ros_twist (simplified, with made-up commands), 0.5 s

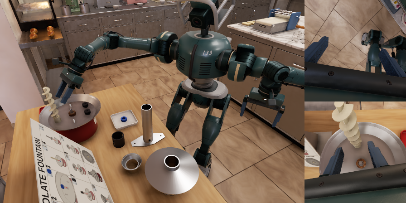R 668 -368 212, 66 -16 -73, -24 -97 0, 53. L 279 359 151, 0 0 -100, 0 -100 0, 110. Base. Camera 1003 349 668, -66 -47 -58, -56 83 -2

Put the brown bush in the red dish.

right_twist: {linear: {x: -0.082, y: 0.021, z: -0.087}, angular: {x: 0.05, y: 0.23, z: 0.00}}
right_gripper: {position: 0.053}
left_twist: {linear: {x: 0.000, y: 0.000, z: 0.000}, angular: {x: 0.00, y: 0.00, z: 0.00}}
left_gripper: {position: 0.110}
cmd_vel: {linear: {x: 0.000, y: 0.000}, angular: {z: 0.000}}
